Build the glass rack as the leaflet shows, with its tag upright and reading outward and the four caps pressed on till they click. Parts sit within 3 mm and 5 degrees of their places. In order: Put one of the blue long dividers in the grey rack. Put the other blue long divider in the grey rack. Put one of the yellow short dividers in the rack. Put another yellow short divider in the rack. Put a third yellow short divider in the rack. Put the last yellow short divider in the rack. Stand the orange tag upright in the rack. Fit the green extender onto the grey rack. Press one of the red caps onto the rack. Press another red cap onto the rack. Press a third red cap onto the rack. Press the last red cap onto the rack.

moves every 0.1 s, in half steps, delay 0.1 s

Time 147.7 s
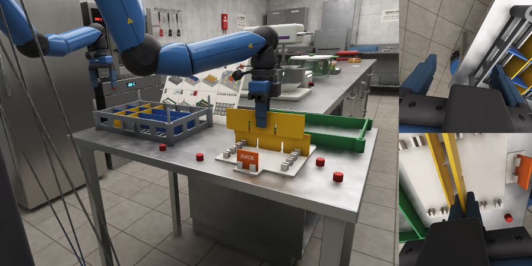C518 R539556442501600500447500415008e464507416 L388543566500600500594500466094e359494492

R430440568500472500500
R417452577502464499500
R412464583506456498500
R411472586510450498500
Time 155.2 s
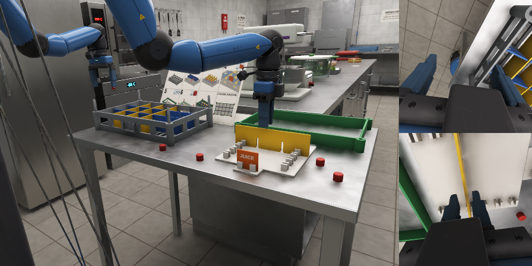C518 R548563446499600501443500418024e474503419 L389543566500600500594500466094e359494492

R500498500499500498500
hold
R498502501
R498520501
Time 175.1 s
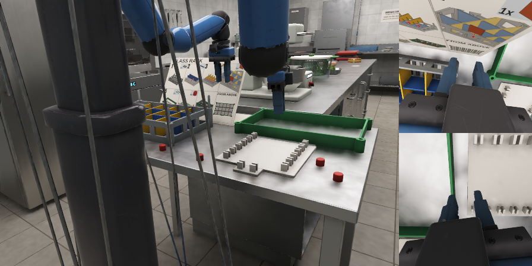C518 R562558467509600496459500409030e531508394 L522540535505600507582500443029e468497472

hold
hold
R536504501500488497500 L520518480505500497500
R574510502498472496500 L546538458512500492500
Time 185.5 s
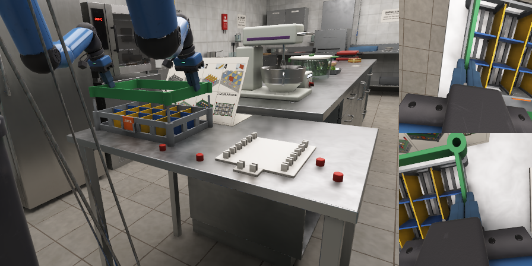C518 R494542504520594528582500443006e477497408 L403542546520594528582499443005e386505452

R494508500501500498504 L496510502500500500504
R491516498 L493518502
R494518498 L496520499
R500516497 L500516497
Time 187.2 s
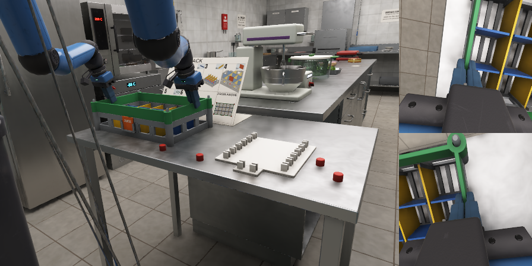C518 R493558504520594528582500442006e476497408 L402557546520594528582500442006e386506450

hold
hold
hold
hold
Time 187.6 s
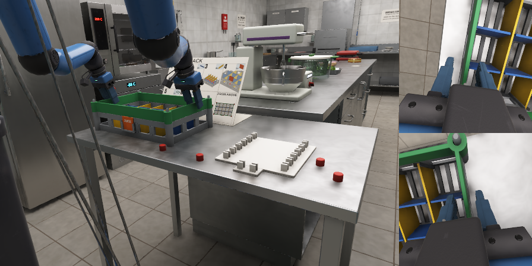C518 R493558504520594528582499443040e476497408 L402558546521594528582499442040e386506450

hold
hold
R500486500 L500488500
R500460500 L500466500
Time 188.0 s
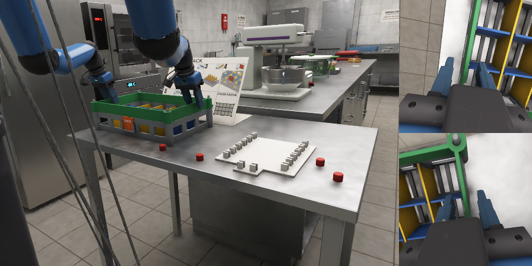C518 R493557504520594528582499443040e476497408 L402557546521594528582499442040e386506450

R504450493 L501452496499502502500
R513460482 L505452488496506505500
R531478461500498500500 L510462477487514512500
R554496433499496502500 L514474465473524522500
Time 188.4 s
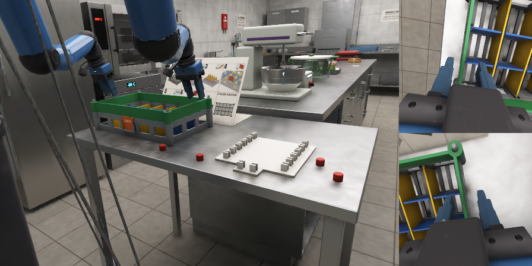C518 R496548499520594528582499443040e477499404 L403548544518596522579500438040e387505452

R571508414496496502500 L517482459468530528500
R576516405496494502500 L517486459471530528500
R578520403496494502500 L512490468479520521500
R576524402496494502500 L503494484491510511500
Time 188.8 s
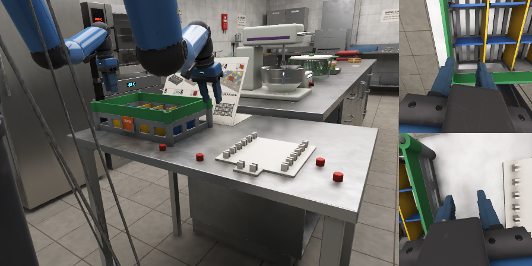C518 R513551480517595526585500447040e481506388 L406544536501600500565499424040e391502459

R573524402496492502500 L498498496
R574526405496492502500
R575526406496492502500
R576528405496492502500
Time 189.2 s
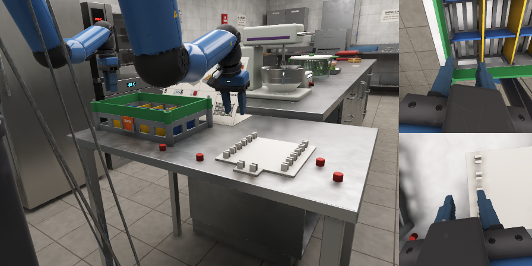C518 R530557459514596525588500452040e481508376 L406544535500600499564499423040e391502459

R575530404494492500500
R575530404494492500500
R576528405494494500500
R575528404494494500500
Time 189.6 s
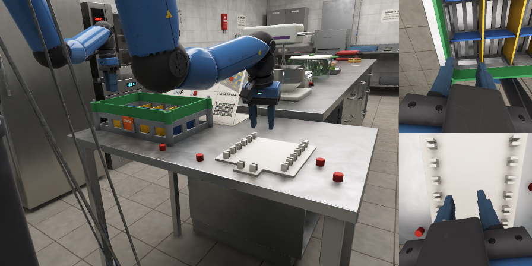C518 R547563438511597523591500458040e482509370 L406544535500600499564499423040e391502459

R575528404494492500500
R578528403494492500500
R579528405496494502500
R579528405496496502500
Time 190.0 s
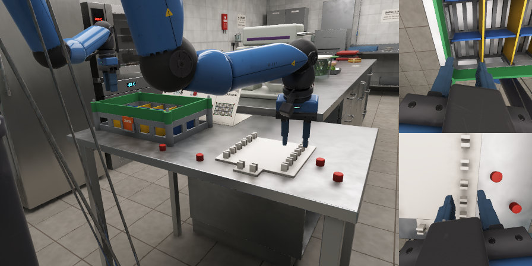C518 R564570417508598521593500463040e488508369 L406544535500600499564499423040e391502459

R573526409496496499500
R563522420496496499500
R545514444
R522506474
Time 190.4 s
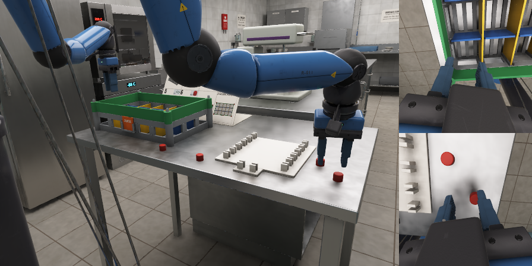C518 R578575400507598519594500466040e497506368 L406544535500600499564499423040e391502459

hold
hold
hold
hold
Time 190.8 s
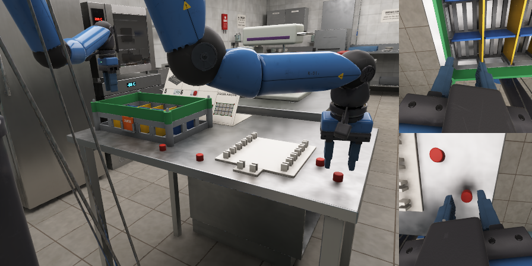C518 R578575399508598518594499466040e497506368 L406544535500600499564499423040e391502459

R502516501
R503532503502500501500
R503534503
R502526501
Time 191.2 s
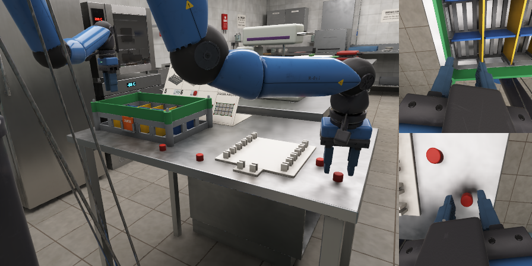C518 R579580400507598519594500466040e499506369 L406544535500600499564499423040e391502459

R500514500 L500500500
hold
hold
R500498500500500500460
hold
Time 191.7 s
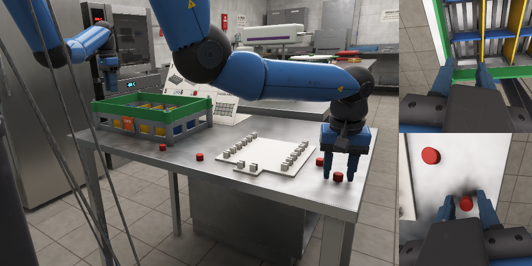C518 R579582400507598519594500466040e500506369 L406544535500600499564499423040e391502459

R500500500
hold
hold
hold
R498496499
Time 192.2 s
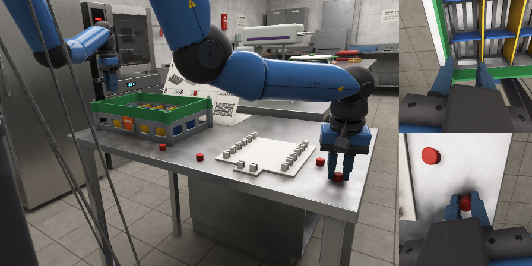C518 R579582400507598519594500466021e500506369 L406544535500600499564499423040e391502459

R497476500
R491456508
R466448524500498500500
R439450540500496500500
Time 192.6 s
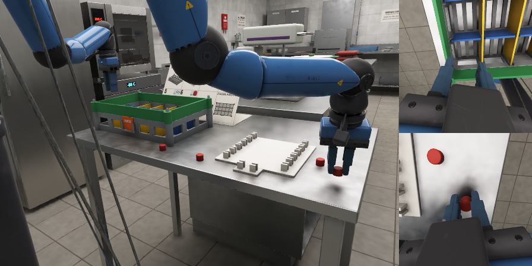C518 R577576401507598519594500466021e495507368 L406544535500600499564499423040e391502459

R418454556500496500500
R406460567502494501500
R399464572502494501500
R398468570502492501500
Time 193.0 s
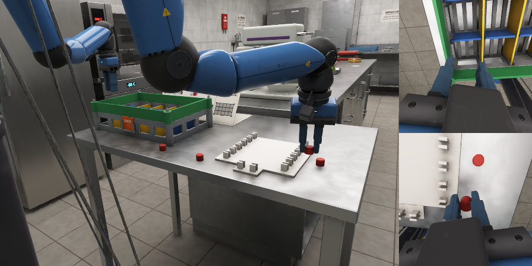C518 R559566413507598519595499469021e481509366 L406544535500600499564499423040e391502459

R396472572502492501500
R396474572502492501500
R396474572502490501500
R395476573500490503500
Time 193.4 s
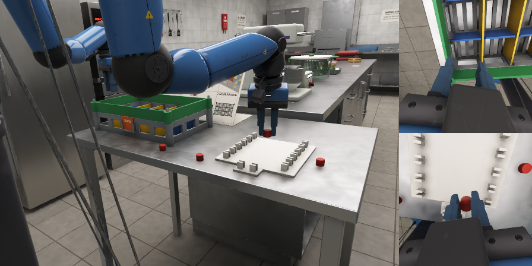C518 R536560428506598519597499474021e474510362 L406544535500600499564499423040e391502459

R395476573500490503500
R395476573502490501500
R395476573502490501500
R393478572500492503500
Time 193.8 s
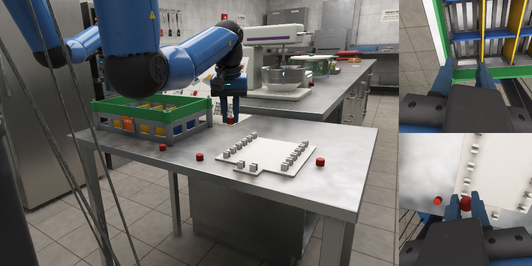C518 R513554444505598520598499481021e474510363 L406544535500600499564499423040e391502459

R395478573500492503500
R395476573502492501500
R395478573502492501500
R396480572500492503500
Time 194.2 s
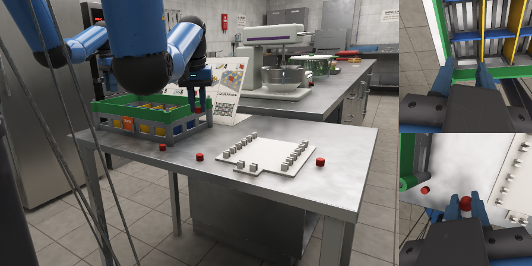C518 R490549459504598520599499487021e475509372 L406544535500600499564499423040e391502459

R404484565500494503500
R419488554
R451494532500498500500
hold
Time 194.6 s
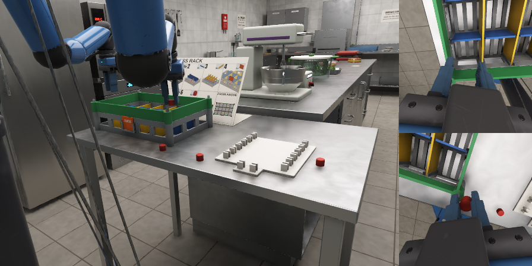C518 R471546472503598520600499490021e472507383 L406544535500600499564499423040e391502459

hold
hold
hold
R498510499502500501500
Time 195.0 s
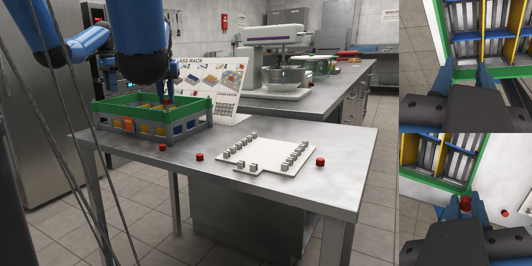C518 R471546472503598520600499491021e472507383 L406544535500600499564499423040e391502459

R498520499
R500524497502498501500
R500522497
R500522500
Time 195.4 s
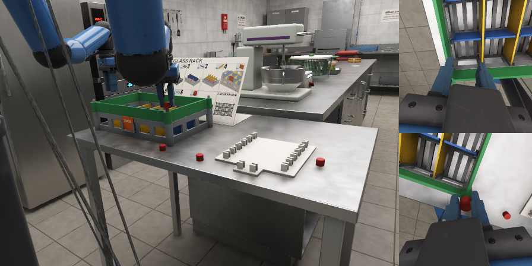C518 R471550472501598521600500492021e472508381 L406544535500600499564499423040e391502459

R500518500
R500512500
R500512500
hold
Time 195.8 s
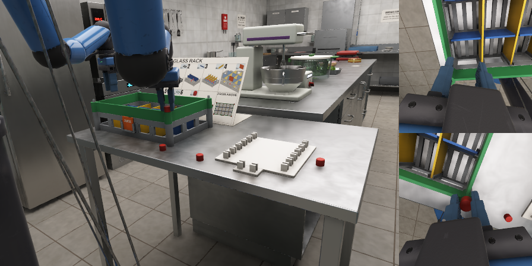C518 R471552472502598522600500492021e472508381 L406544535500600500564499423040e391502459

hold
R500502500
R500496500
R500494500
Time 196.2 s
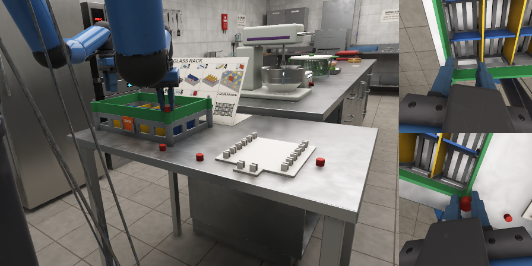C518 R471552472502598521600500492021e472508381 L406544535500600499564499423040e391502459

hold
hold
R500494500500502500519
hold
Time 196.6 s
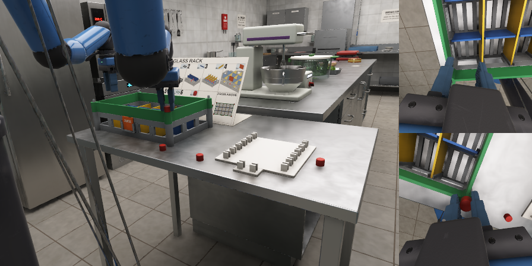C518 R471552472501598521600500491021e472508381 L406544535500600499564499423040e391502459

hold
hold
hold
hold
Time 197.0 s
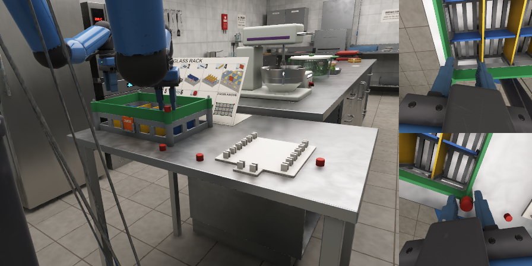C518 R471551472502598521600500491040e472508381 L406544535500600499564499423040e391502459

R500496497
R501478498
R504460498
R518466492
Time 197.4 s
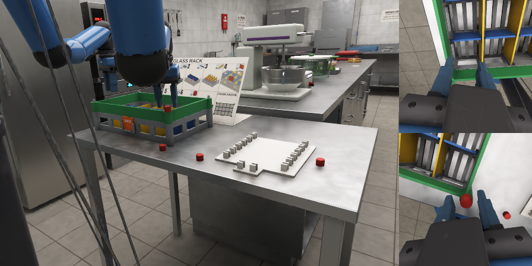C518 R471546472502598521600500491040e472508382 L406544535500600499564499423040e391502459

R538482480
R568498464503502500500
R594510452506506500500
R607522446506508500500
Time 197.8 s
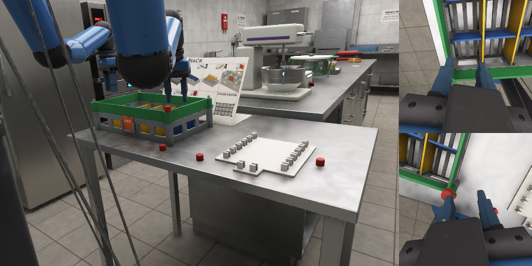C518 R485545465502597523599501489040e475509375 L406544535500600499564499423040e391502459

R607526446504508498500
R605528448505508497500
R605532448505508497500
R607534446507508498500
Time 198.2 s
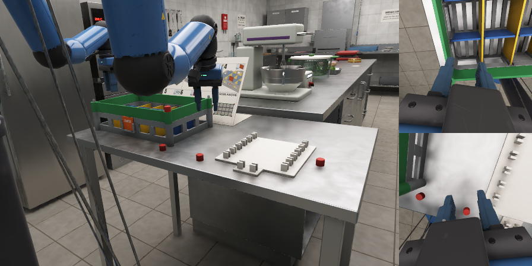C518 R509552453504596527599501483040e475510366 L406544535500600499564499423040e391502459

R607532446508510497500
R605534448507510495500
R608536448505510497500
R608534448505510497500
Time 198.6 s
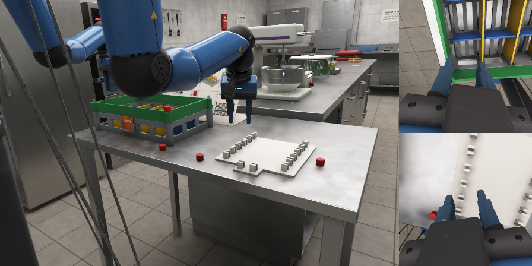C518 R532559442507595532597501476040e475510364 L406544535500600499564499423040e391502459

R607534449507510495500
R607534449507508495500
R607534446505508497500
R607534446505508497500
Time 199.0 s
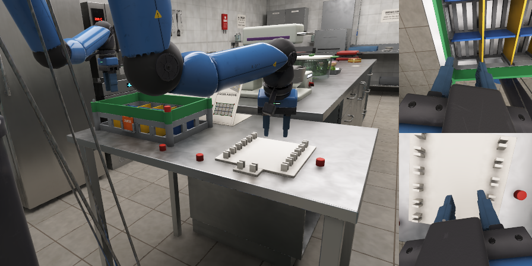C518 R556566431511593536595501470040e482509367 L406544535500600499564499423040e391502459

R605534448504508498500
R596530453503506497500
R579524460503504497500
R546514477
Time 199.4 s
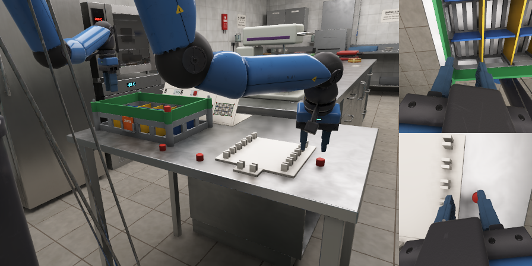C518 R576573421513591539594501466040e495507370 L406544535500600499564499423040e391502459

hold
hold
hold
hold
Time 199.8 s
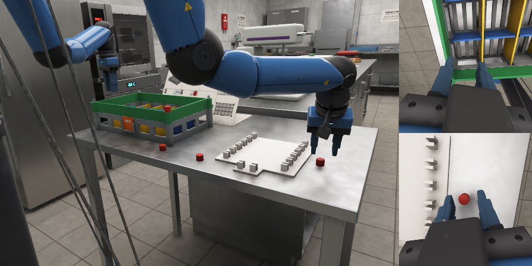C518 R578574420514591539594500466040e496506370 L406544535500600499564499423040e391502459

hold
R502500501
R502500501
hold
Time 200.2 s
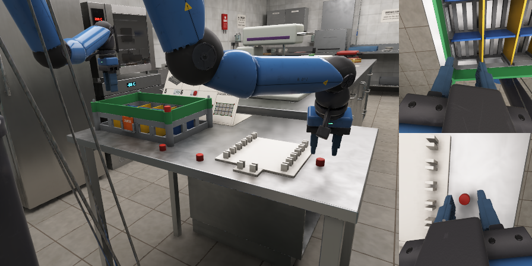C518 R578574421514591539594500466040e497506371 L406544535500600499564499423040e391502459

hold
R495512503
R492526506497500500500
R495532506
R499532502
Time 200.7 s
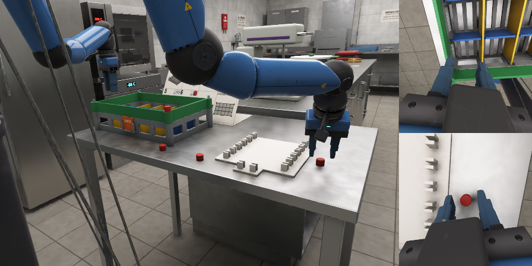C518 R577578422514592537594500466040e497506371 L406544535500600499564499423040e391502459

R498522499
hold
hold
hold
